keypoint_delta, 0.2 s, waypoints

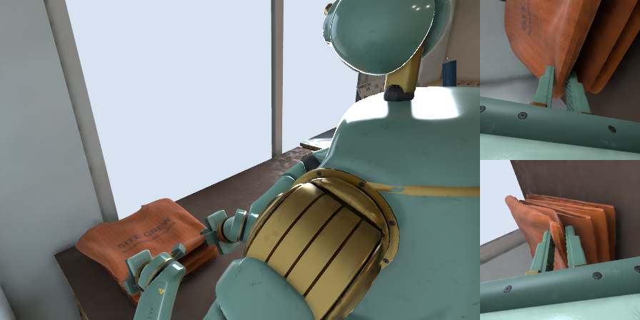R -128 554 732, -57 57 60, 39 82 -41, 17. L -293 553 573, -57 57 59, 39 82 -41, 17. Base. Camera 632, -2 39 92, 100 5 0

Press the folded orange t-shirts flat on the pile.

R501499500498498502503506497 L500499499503504498499496502 B500500500
